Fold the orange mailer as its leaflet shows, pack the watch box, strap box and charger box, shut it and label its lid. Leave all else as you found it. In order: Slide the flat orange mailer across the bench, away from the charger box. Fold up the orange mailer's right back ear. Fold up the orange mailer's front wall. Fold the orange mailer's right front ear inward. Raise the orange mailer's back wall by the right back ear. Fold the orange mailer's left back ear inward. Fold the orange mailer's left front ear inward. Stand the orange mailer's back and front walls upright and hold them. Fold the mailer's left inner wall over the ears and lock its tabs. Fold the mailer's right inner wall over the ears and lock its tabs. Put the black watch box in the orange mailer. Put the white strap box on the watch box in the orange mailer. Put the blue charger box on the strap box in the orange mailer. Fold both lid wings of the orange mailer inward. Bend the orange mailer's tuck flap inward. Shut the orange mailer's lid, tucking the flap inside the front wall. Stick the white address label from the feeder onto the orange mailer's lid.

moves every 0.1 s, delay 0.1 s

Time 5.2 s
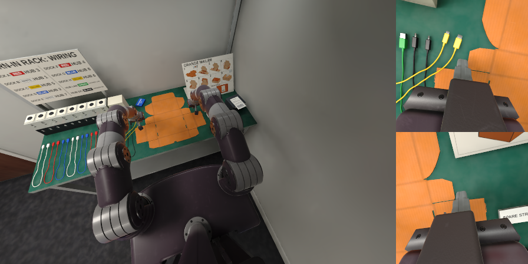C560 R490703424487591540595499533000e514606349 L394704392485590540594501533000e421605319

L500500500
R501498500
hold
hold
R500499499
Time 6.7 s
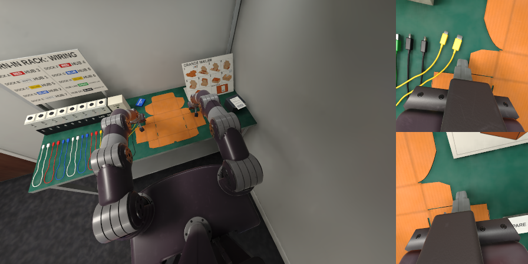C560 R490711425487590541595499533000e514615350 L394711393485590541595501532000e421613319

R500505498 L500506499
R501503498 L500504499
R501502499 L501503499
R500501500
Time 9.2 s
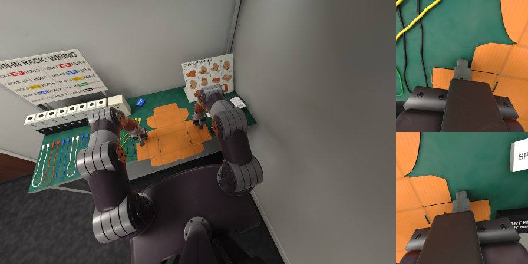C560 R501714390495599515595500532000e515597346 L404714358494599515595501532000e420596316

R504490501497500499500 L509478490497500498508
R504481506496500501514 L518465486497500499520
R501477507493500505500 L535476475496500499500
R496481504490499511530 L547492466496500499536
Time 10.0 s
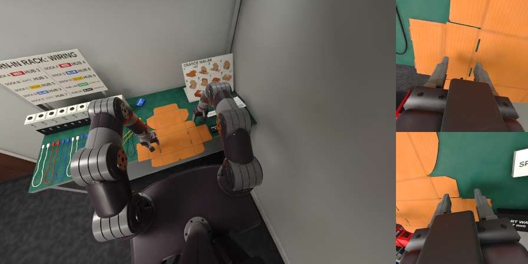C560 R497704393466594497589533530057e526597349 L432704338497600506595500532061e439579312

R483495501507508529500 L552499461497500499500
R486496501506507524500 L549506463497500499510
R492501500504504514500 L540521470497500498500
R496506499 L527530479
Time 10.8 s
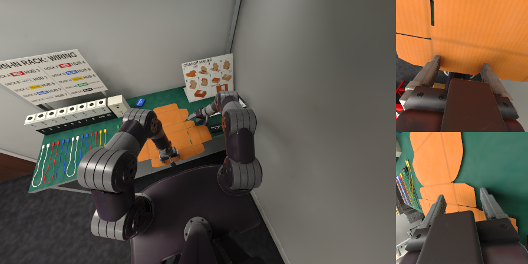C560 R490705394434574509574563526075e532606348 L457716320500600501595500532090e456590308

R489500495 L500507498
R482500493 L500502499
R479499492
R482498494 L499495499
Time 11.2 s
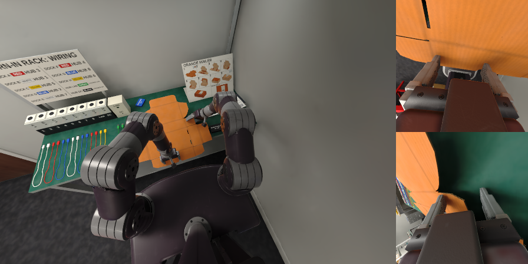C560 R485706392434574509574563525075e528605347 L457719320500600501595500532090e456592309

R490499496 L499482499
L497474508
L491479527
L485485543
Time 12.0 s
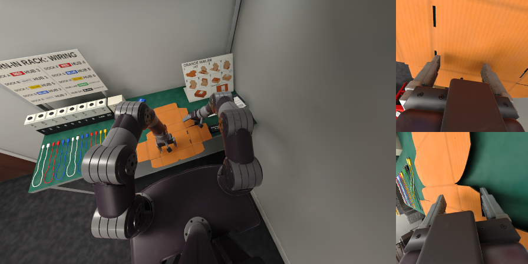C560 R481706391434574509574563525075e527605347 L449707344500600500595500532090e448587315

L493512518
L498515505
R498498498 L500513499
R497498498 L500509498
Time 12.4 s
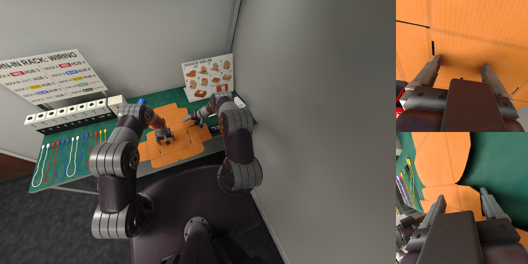C560 R481706391434574509574563525075e526605347 L446712352500600500595500532090e447594318

R497499498 L500508498
R497499498 L500509498500501500500
hold
hold
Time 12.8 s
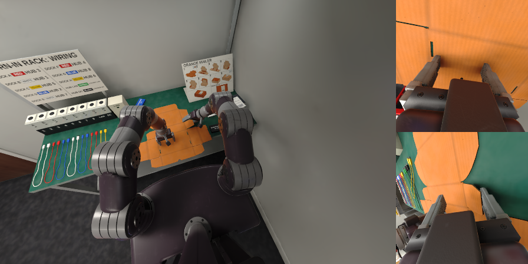C560 R480705391434574510574562526076e525605348 L446714353500600500595500532090e446595319

R498494495499500500476
R497486491499499499462
R491486489499498498500
R485489492499498497493
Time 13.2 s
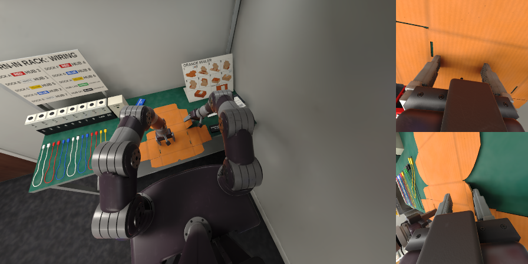C560 R480702389435575508574562526038e524600346 L446714353500600500595500532090e446595319

R481492494499498496500
R478497493499499496500
R476503492499499495500
R475508491500498494500
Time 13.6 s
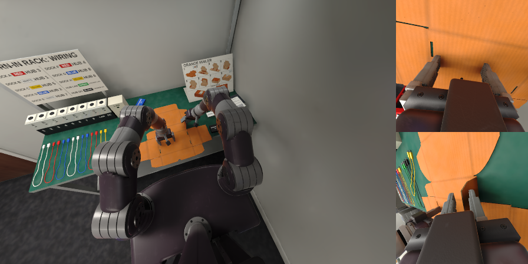C560 R472700386439579506577557527030e517597345 L446714353500600500595500532090e447595319

R478512492500498494500
R482514494499499495500
R487514496499499496500
R492512497499499497500
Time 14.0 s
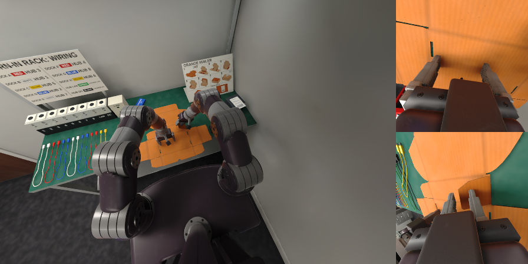C560 R463705383446584504581551528030e510601344 L446713353500600500595500532090e447595319

R496507499
R499500499500500500492
R506488499501500500500
R513476496502500499480
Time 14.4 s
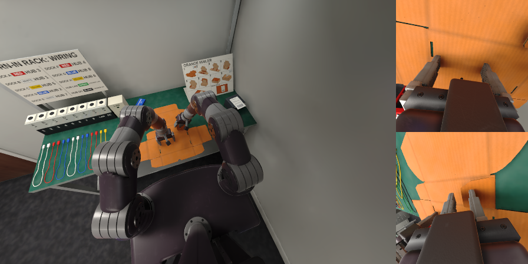C560 R462707383448585503582549529022e509600344 L446714353500600500595500532090e447595319

R522466486502501498500
R528463474501501498500
R528476457501500500500 Le500505505
R524494444500500501500
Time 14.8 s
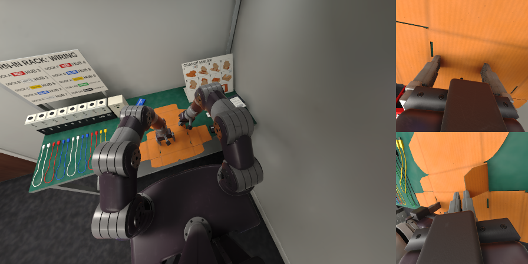C560 R472693375449586507583547529008e515583336 L446714353500600500595500532090e447595320

R523503438499500501500
R523505436499500502503
R523504436500500502503
R522505436500500502491
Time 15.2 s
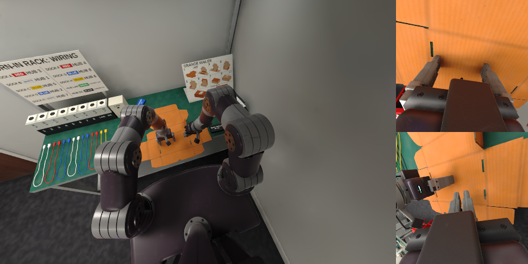C560 R482695349447585508582549529011e522580321 L446714353500600500595500532090e447595321

R521508436499500502500
R520514440499500502500
R513533458e496527525
R504552477
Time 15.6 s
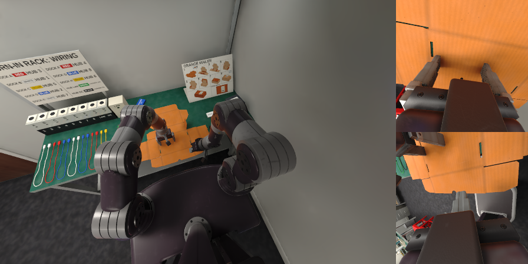C560 R491699324445583508581551528000e524585318 L446714353500600501595500532090e446595321

R498564491
R495561498
R494541507e488543524
R493515515
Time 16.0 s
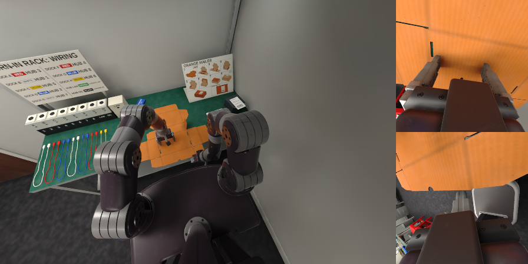C560 R491724320444583507581552529000e520609325 L446714353500600500595500532090e447595320

R496493513
R498480507
R499470508
R498465512
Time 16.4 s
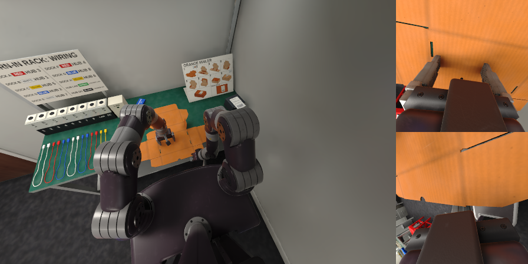C560 R489720324445583507581551529000e519601327 L446714353500600500595500532090e447595321

R496464518
R495467522
R493471525500500500500
R491475527500499498500
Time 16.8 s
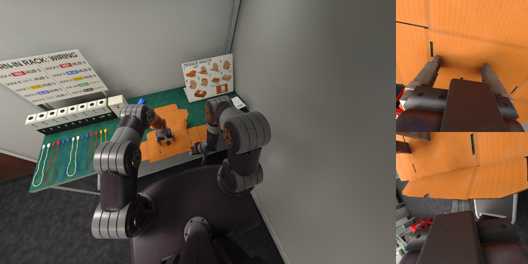C560 R488706331445583507581551528000e520587327 L446714353500600500595500532090e447595321

R489480529500499497500
R488485531500499496500
R488494532499499495500
R489502532499499495500
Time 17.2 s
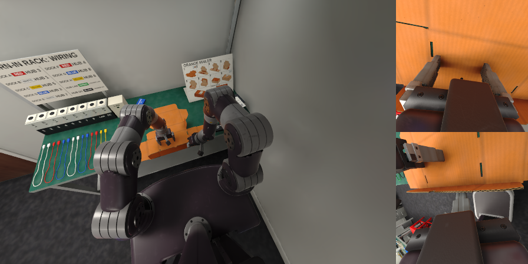C560 R484699343450586506583547529000e517581330 L446714353500600500595500532090e447595321

R490508528
R492511523501500499500
R495507514
R498501506
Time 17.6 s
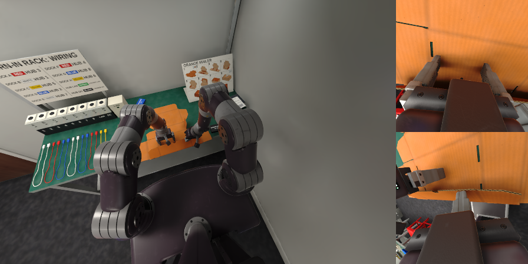C560 R481703352453588504585544530000e514584335 L446714353500600500595500532090e446595321

R503492491502501501500
R511486477502501503500e510486485 Le500506500
R527495468501501505500e523495490
R539508470501502506500
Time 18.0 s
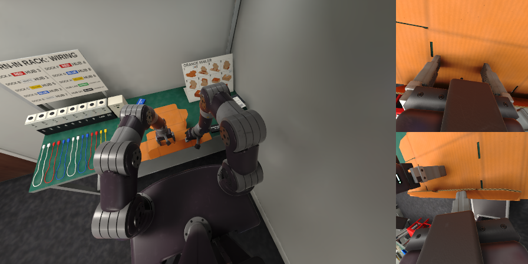C560 R484700345451587506584546530000e519582331 L446714353500600500595500532090e447595320

R539515482503502501500
R534517494505502496500
R530519500506502493500
R528518500506502492500
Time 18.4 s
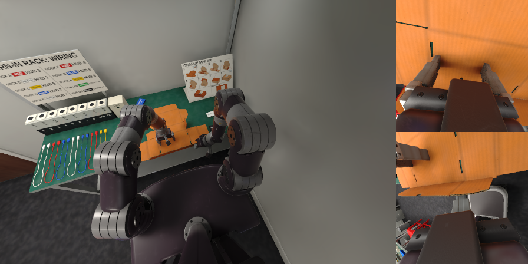C560 R500705339450586512584545530000e530587329 L446714353500600500595500532090e446595320

R518511500504501494500
R506503500
hold
hold
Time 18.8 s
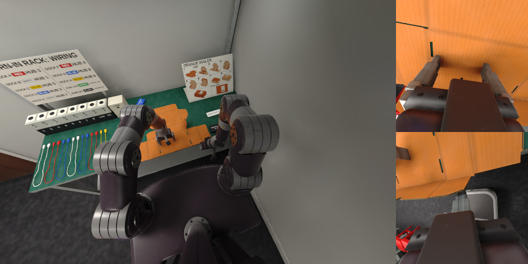C560 R506709339455588517587538531000e532589327 L446714353500600500595500532090e446595320

hold
hold
R498495513498500498500
R496491525497500497500
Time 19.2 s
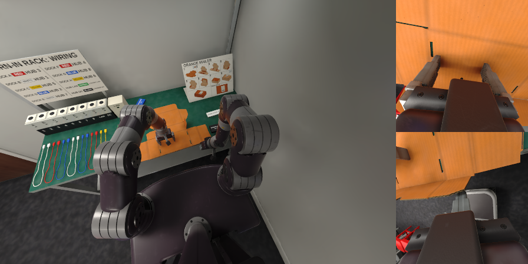C560 R506709341457589516588537531000e532588328 L446714353500600500595500532090e446595320

R490490529496499497500
R484493526495498496500
R476494522495498496500
R471495516495498497500
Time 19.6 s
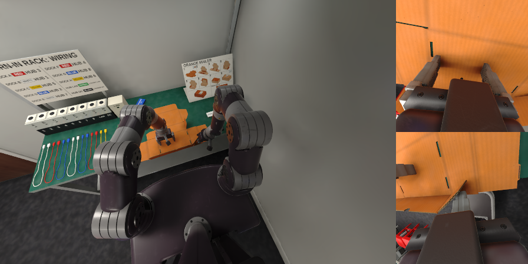C560 R499706352461592509589534530000e525584335 L446714353500600500595500532090e446595320

R469497509495498497500
R470499502495498497500
R473500493496498497500
R476499487496498497500
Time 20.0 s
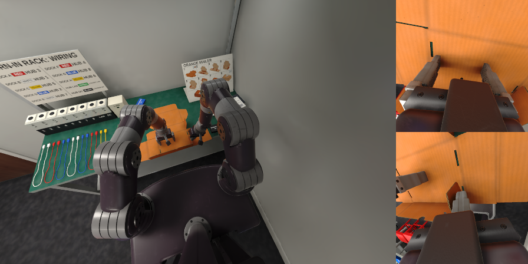C560 R487705353466594501590532531000e513583338 L446714353500600500595500532090e447595320

R479502484496498498500
R482507482496499498500
R487509483497499498500
R492508484497499499500
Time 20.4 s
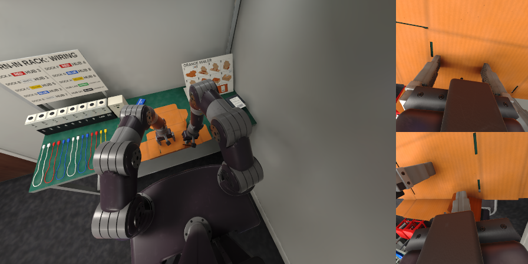C560 R480707346470595495590530531000e504584337 L446714353500600500595500532090e447595320

R496504490
R500500498500500500500
R506494512502500501500
R515489525504501503500
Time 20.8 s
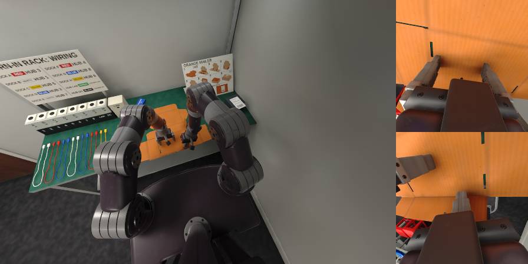C560 R480707346470595495590530531000e505584337 L446714353500600500595500532090e447595320

R530480531504502502500
R539473530504498499523
R525468521505483495500
R506465511506467490540
